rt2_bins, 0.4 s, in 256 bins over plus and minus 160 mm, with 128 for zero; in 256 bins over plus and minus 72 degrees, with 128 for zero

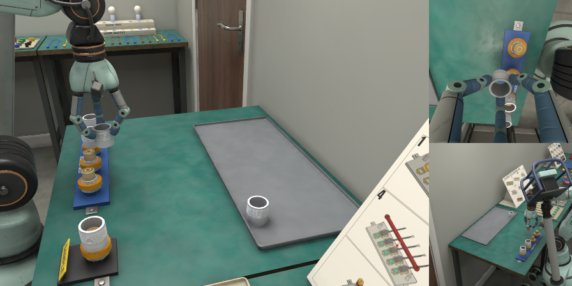R 185 26 125, 0 0 -100, -91 41 0, 34, tips 0 -25 146, 22 12 146, -21 12 146. Base. Camera 237 -691 444, 23 86 -46, 97 -26 0

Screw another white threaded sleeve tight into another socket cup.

0 104 142 120 128 128 162 221 128 128 128 128 128 128 128 128 128 128 128 128
